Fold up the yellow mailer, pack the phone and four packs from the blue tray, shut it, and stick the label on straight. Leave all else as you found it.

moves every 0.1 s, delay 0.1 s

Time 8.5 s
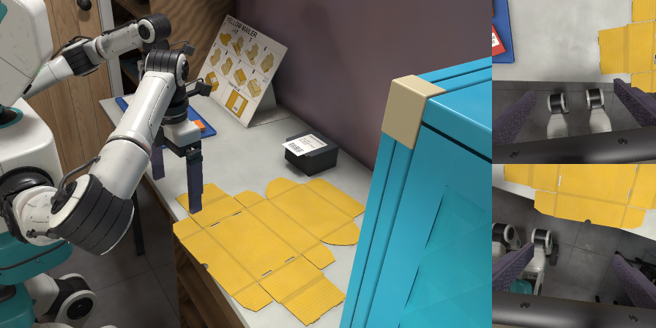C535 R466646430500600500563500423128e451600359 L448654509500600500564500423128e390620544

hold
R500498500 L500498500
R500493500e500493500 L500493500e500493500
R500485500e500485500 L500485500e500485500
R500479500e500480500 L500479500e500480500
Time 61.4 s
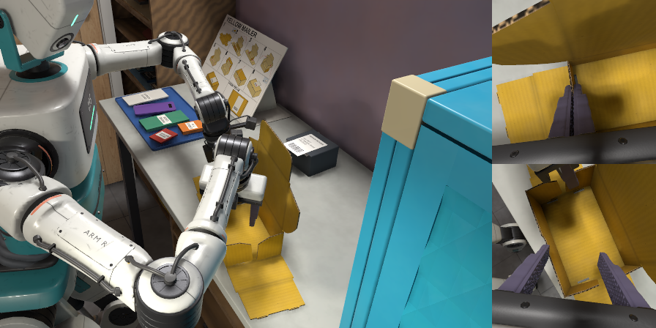C535 R496674444500592539597509477080e476624346 L496689486522597507526501403002e451615549

R515497470491524505500
R514499470491523505500
R514499470490523504500e500490497
R514499469490524504500e500489497
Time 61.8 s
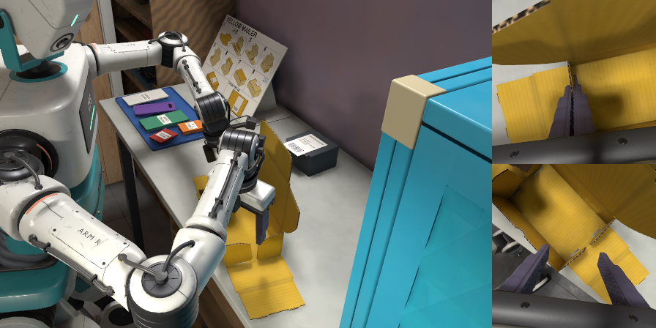C535 R502673429505597523578510439080e475619343 L496689486522597507526501403002e451615549

R515499469491524504500e500492499
R518503467491523504500e499496498
R521508464491523505500e499497498
R525512461491524505500e499498498
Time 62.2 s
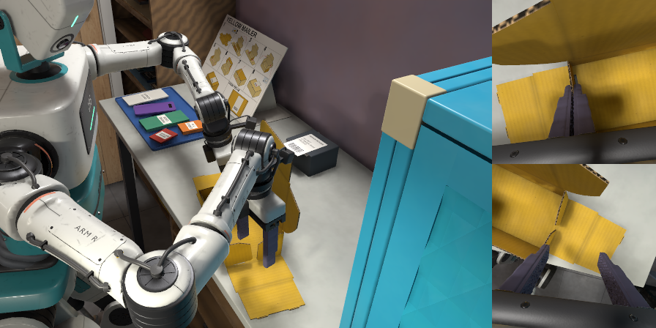C535 R510674414504600507550505414080e475616342 L496689486522597507526501403002e451615549

R526514462491522504500
R517510477494513502500
R505504493
R501501499
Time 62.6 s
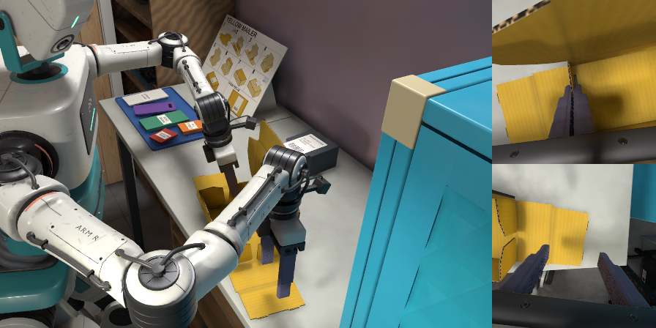C535 R517678403500600499530499405080e475617342 L496689486522597507526501403002e451615549

hold
R501501500500500500460
R504503497500499500460
R507506494500498500460
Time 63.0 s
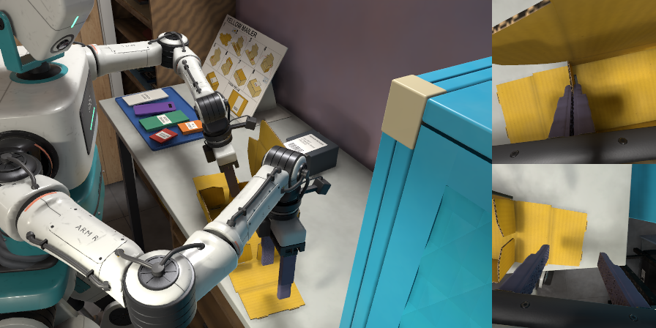C535 R517678403500600498531498405080e475617342 L496689486522597507526501403002e451615549

R506509492
R505511491500499500460
R504513490500500500460
R504515490500500499460
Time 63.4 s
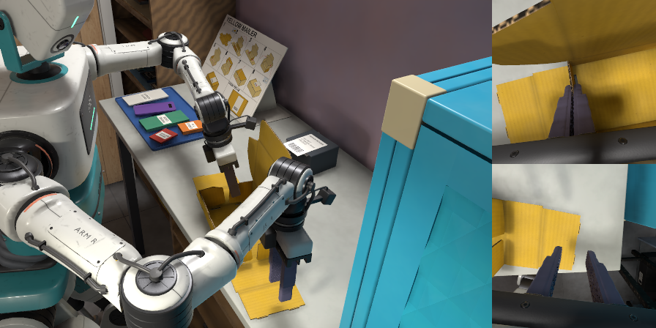C535 R520682399500600498533498406040e474618341 L496689486522597507526501403002e451615549

R504517491
R503518491500500500500
R503519493
R502518495
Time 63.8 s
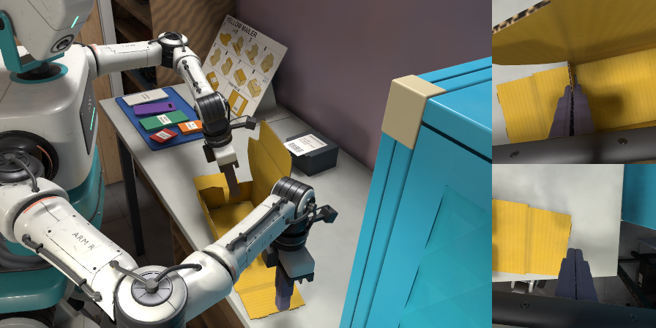C535 R521691394501600498532498405000e472621339 L496689486522597507526501403002e451615549

R500516498
R500513500
R501511500
R500509501
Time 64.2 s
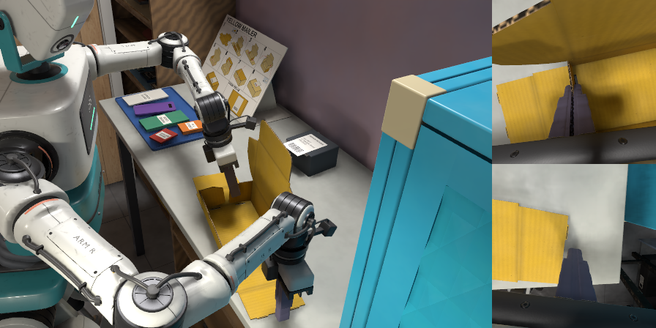C535 R521697394501600498533498405000e471624339 L496689486522597507526501403002e451615549

R499506504
R498502506
R498502508
R498502508
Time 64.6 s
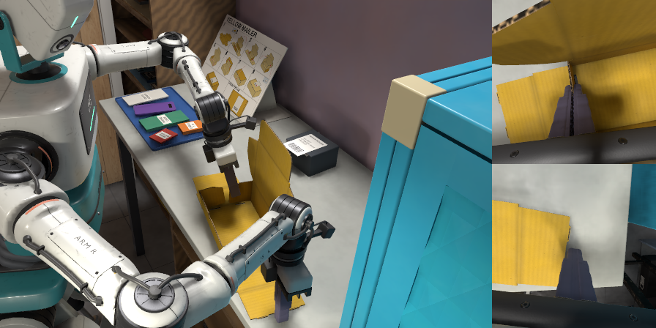C535 R521698395501600498532498405000e472624339 L496689485522597507526501403002e451615549

R498501506
hold
R498498504
R498494505
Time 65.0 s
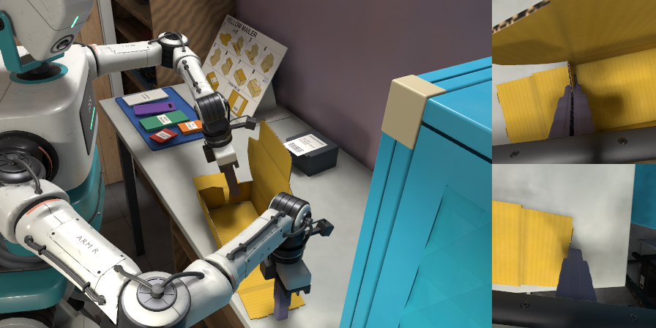C535 R521697396501600497532497405000e472624340 L496689485522597507526501403002e451615549

R499489506502500501500
R499486507504500501500
R498485509507499502500e498492495 L498507499
R498485511511499504500
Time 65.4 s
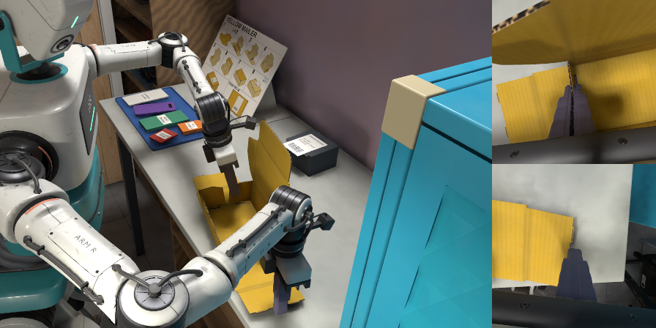C535 R520693397500600500532500405000e472623339 L496689486522597507526501403002e451615549

R496487515515500505500
R495489519516500506500
R492492525513499505500
R490496530509499503500
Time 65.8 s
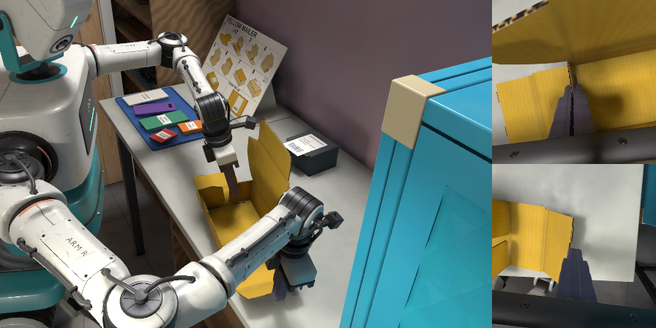C535 R519686401493598519531520407000e470621336 L496689486522597507527501404002e451615549

R488503535506499502500
R490508530
R494511517499500500500
R498518505496500498500
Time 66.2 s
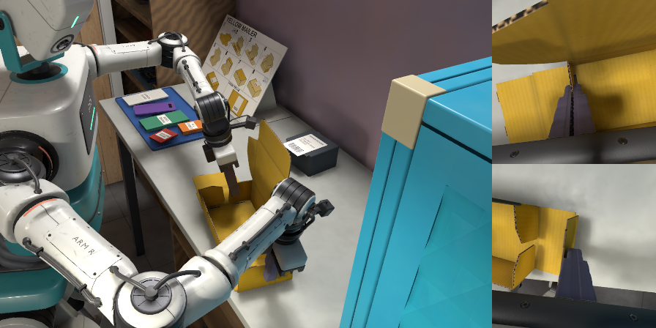C535 R515687413492597524532526409000e472623339 L496689486522597507527501404002e451615549

R502522496492500497500 L499507497
R503521493489500496500
R502516496490500497500 L498507498
R501511499492500498500
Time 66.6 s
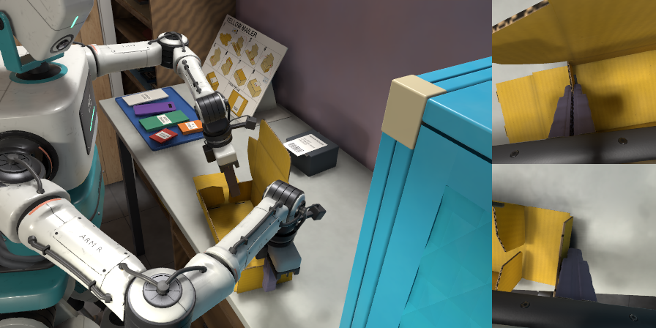C535 R515696412496599512532512406000e474625342 L496689486522597507526501404002e451615549

R501505500495500498500
R500502502
R499498503
R499494503502500501500
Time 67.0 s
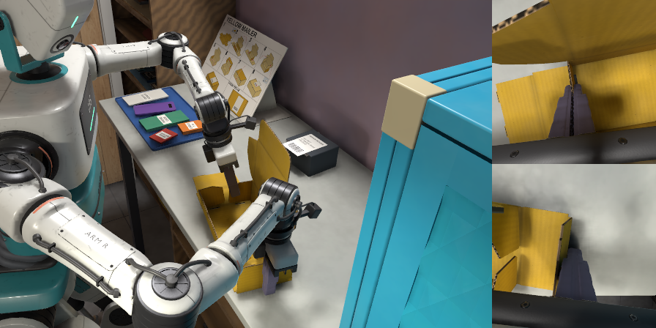C535 R515697412498600505532506405000e476626345 L496689486522597507526501404002e451615549

R499489504506500502500
R498486505510499504500
R497485508513499505500e493496488
R496484512516500506500
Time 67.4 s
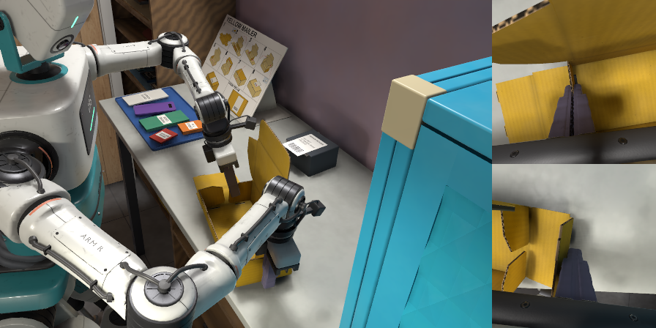C535 R514692414494598518532519407000e473625341 L496689486522597507526501404002e451615549

R495484518518500506500
R493486522518500506500
R492488525517499506500
R492492526515499505500
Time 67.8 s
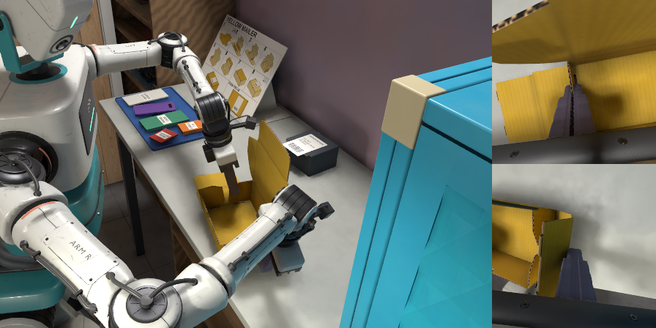C535 R513684419487591540529542414000e470625338 L496689486522597507527501404002e451615549

R494492522512500504500
R495490517509500503500
R497493510505500502500
hold
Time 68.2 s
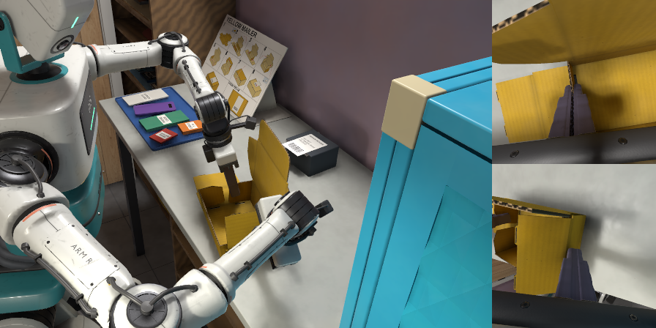C535 R510681428482583553527556422000e470628338 L496689486522597507526501404002e451615549

hold
hold
R501499500501500500540
R501499500501500500540
R501500500500500500540
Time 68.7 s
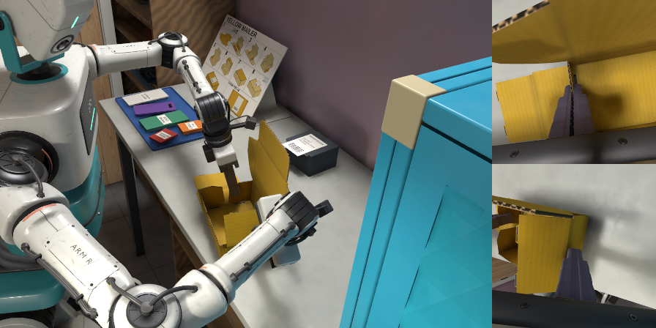C535 R510681428481582554527557423000e470628338 L496689486522597507526501403002e451615549

R501500500500500500540
R501500500500500500540
R500500500500500500529
hold
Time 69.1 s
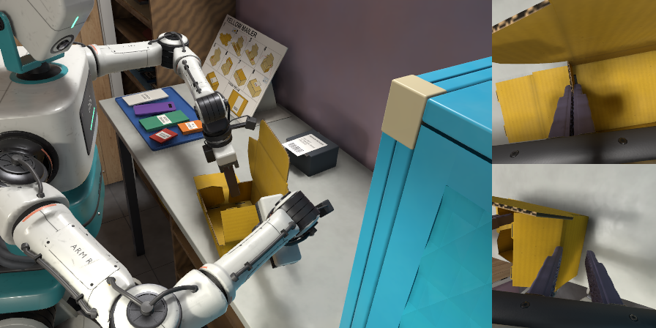C535 R510681428481582554527557422045e470628338 L496689486522597507526501403002e451615549

hold
R497501505500501500500
R493502512500502500500
R490502518500502500500
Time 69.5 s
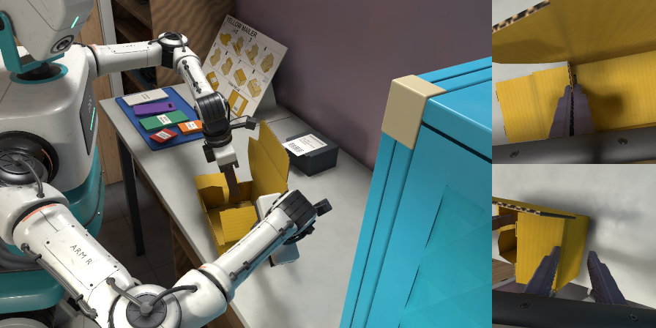C535 R509681429483582554526557422045e470628338 L496689486522597507526501403002e451615549

R490504523499500500500
R493507523492499498500
R497511512480500495500e522487528
R500511504473500492500
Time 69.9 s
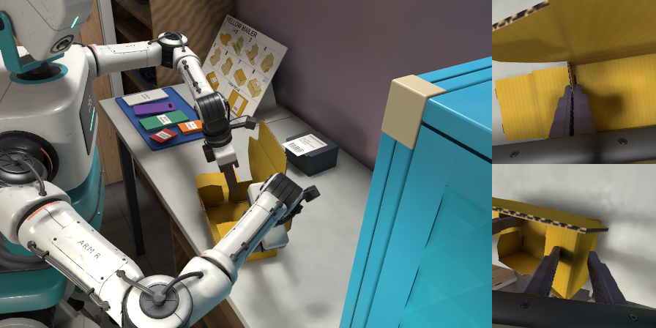C535 R506683437486590542527544414046e476626345 L496689486522597507527501404002e451615549

R501513502472500491500
R502513501476500492500
R502511500481500493500
R502508499488500495500
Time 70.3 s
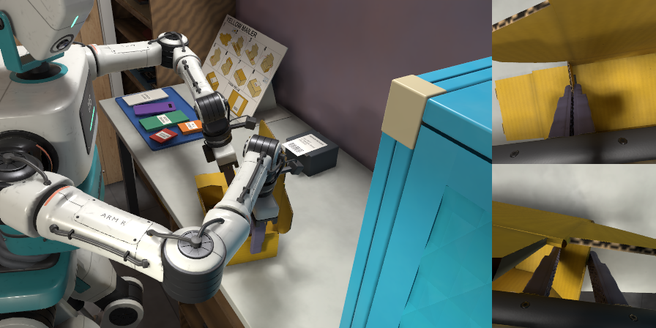C535 R506688438498600506530507405046e484621362 L496689486522597507526501403002e451615549

R501504499495500498500
hold
R501500500
hold
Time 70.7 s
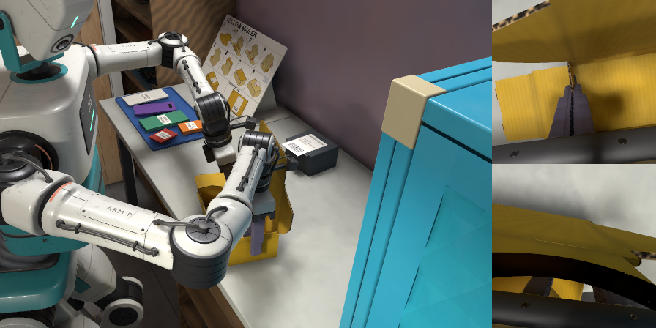C535 R506689438499600502530502405046e485621365 L496689486522597507526501403002e451615549

R501502499499500500460
R502504496498500500460
R503505493498500499460
R503505491499500499460
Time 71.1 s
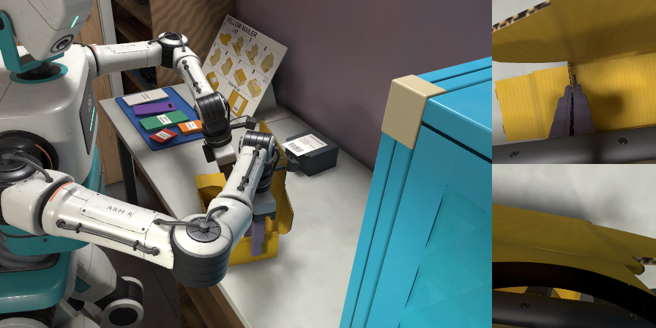C535 R507689436500600499530499405024e485621364 L496689485522597507526501403002e451615549

R502505493500499500490
R501506497500499501495
hold
R501506496499499500493
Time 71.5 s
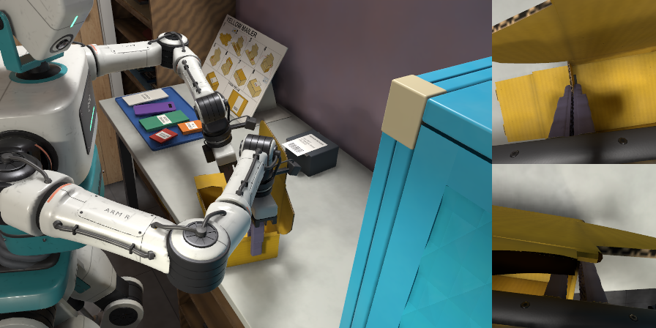C535 R508689435500600501530500404014e484621362 L496689485522597506525501403002e451615549

R501506497500499500493
R500502498500500500485 L499507501
R500502499
hold
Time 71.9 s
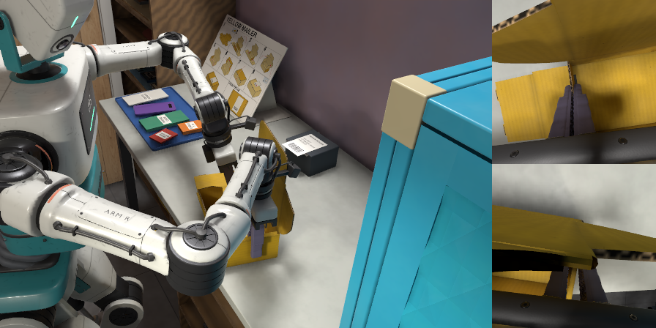C535 R508691434501600501530501405015e484622362 L496689485522597506525501403002e451615549

hold
R500501499499499501500
hold
hold
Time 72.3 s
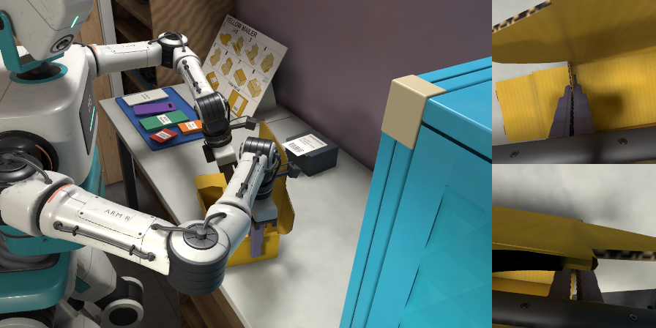C535 R508691434501600500529500404008e484622362 L496689485522597506525501403002e451615549

R501500500500500500500 L501500500500500500500
hold
hold
L500501500
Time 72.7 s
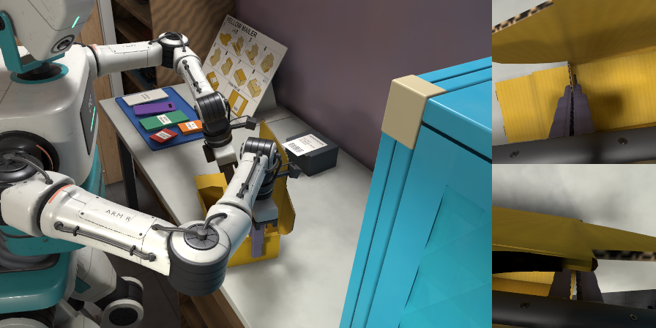C535 R508691434500600500529500404008e484622362 L496689485522597506525500403002e451615549

hold
R499500500
R498501500500499500500
R498501500500498501500
hold
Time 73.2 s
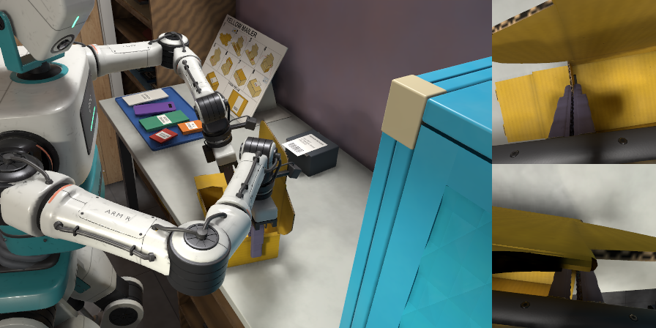C535 R508691434500600500529500404008e484622362 L496689485522597506525500403002e451615549

hold
R498501501500498501508 L501500501500500500524
L500499501
R498502500 L500499500
hold
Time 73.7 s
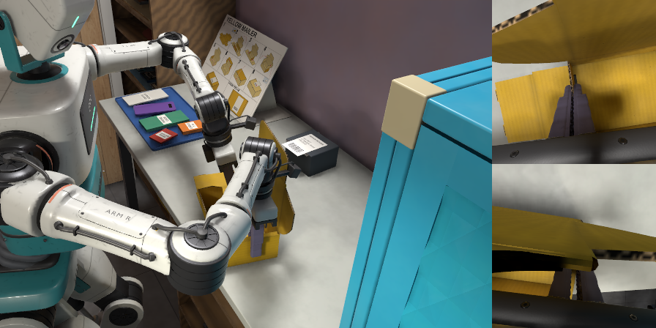C535 R508691434500600500529500404008e484622362 L496689485522597506525500403003e451615549

R499503500 L500499500
R500503500500500501508 L499494500
R500504500 L494472498
R500505500 L489454497
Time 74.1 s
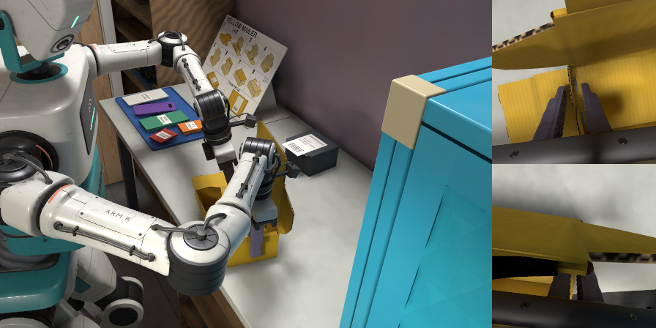C535 R508691434500600500531500405009e484622362 L495683485522597506525500403026e451612550

L492466498
hold
L501500500
hold
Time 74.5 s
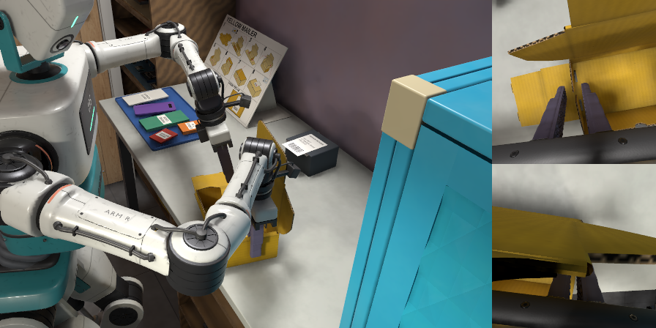C535 R508691434500600500531500405009e484622362 L493674484522597506525500403026e450608550

L500500496501501499500
L500498478502504490500
L499496459502507481500e516495476
L498495451502508477500e521496464
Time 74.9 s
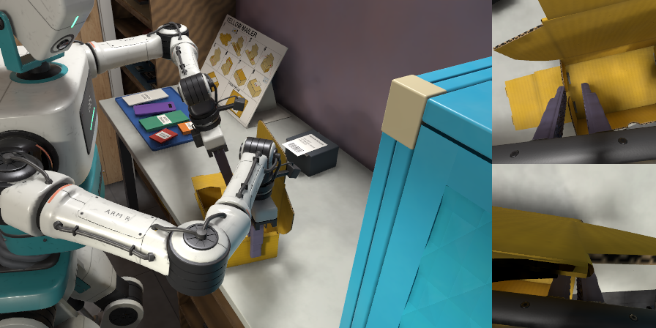C535 R508691434500600500531500405009e484622362 L492673475537593506519499402026e454607544

L499495450503508477500e523498455
L501496449503509477500e522499449
L503496449502509477500e518503445
L510497449502508477500e514505443
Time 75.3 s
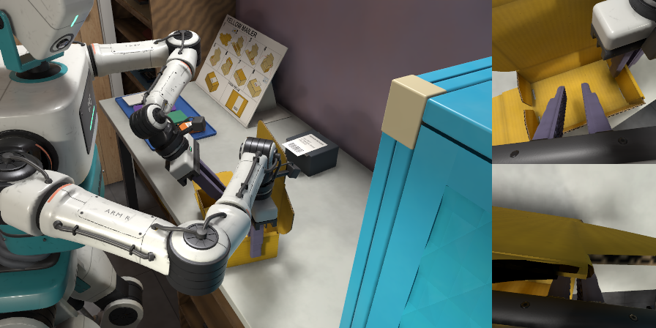C535 R508691434500600500531500405009e484622362 L492671455564576504508498400026e462607528

R500505500 L515502451502508478500e509508445
R500505500500500500500 L513509463502507484500e504510459
R499505500e499503500 L508516479501504491500e501512475
R497506499e499500498 L504518491500502496500
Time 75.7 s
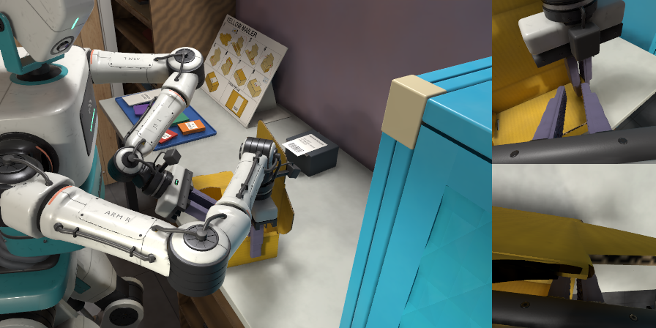C535 R508691434500600500530500405009e484622362 L497674436583555498497501400026e466610505

R496507497e499500497 L501517498
R495508497500500501509e499504498 L500516501
R495509498499499501500 L500520501
R495509498 L500521501
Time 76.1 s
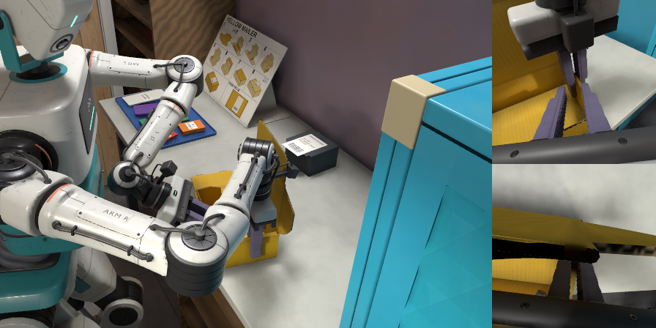C535 R507691434501600501530500405009e484622361 L497677435586550496496499400025e466614501

R496510498 L500523501
R497510498 L500523501
R498509499 L500523501
R499508499 L500524501
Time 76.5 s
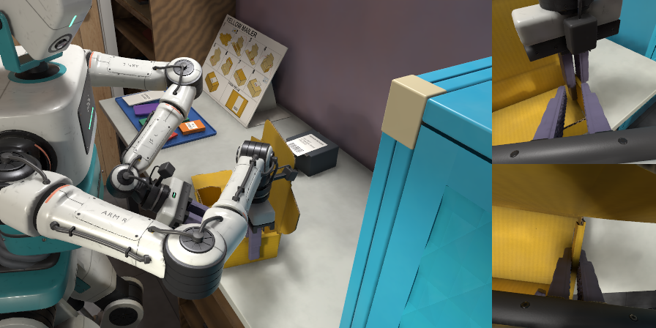C535 R507692434501600501531501405009e484623361 L497677435588548496496497400025e465615501

R499508499
R499507499499500501500
hold
hold
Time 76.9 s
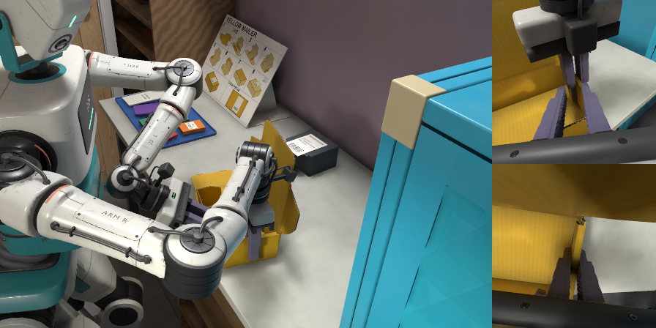C535 R506693433501600501531501405009e484623361 L497677435588547496497497400025e465616501

hold
hold
hold
R500507499
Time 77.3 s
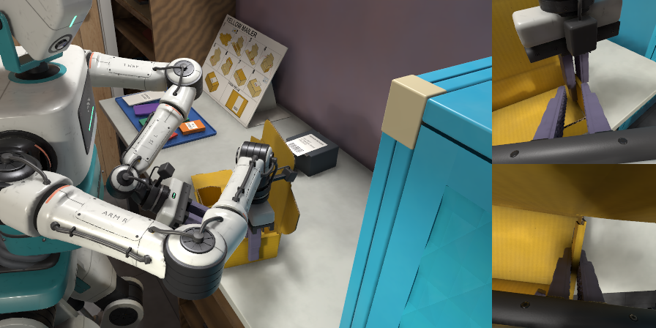C535 R506693433501600501531500405009e484623361 L497678435588548496497497400025e465616501

L500524501
R500508499
hold
hold
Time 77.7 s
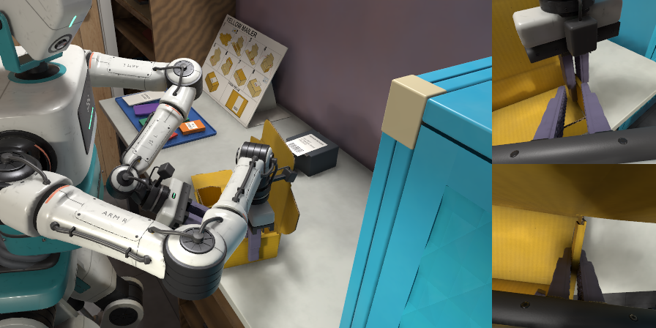C535 R506693433501600501531501405010e484623361 L497678435588547496497497400025e465616501

L500524501
hold
hold
hold
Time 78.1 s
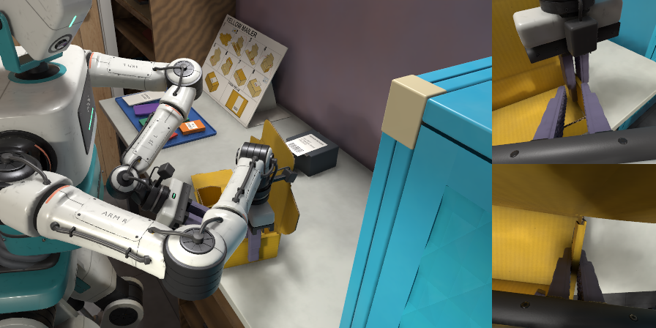C535 R506693433501600501531501405010e484623361 L497678435588547496497497400025e465616501

hold
hold
hold
R500507500
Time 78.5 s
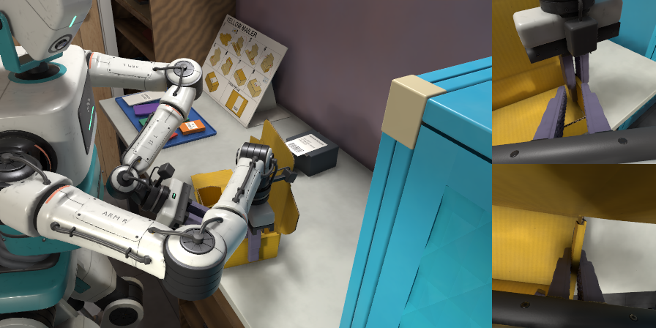C535 R506693433501600501531501405010e484623361 L497678435588548496497497400025e465616501

L500524502
R500508500
hold
R500508499
